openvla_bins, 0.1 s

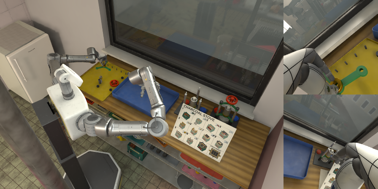R 47 -22 1579, 1 68 74, 82 -42 38, 104, tips 9 -10 133, 25 112 135, 6 113 135, -11 113 131. L -374 -302 2298, 1 67 74, -63 58 -52, 5, tips 16 -34 135, 17 -63 136, 7 -48 69, -11 -46 60. Base. Camera 2407, -1 -67 -74

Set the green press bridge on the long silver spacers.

128 128 128 128 128 128 255 128 128 128 128 128 128 128 128 128 128 128 128 130 118 114 128 123 123 0 128 128 128 128 128 128 128 128 128 128 128 128 128 128 128
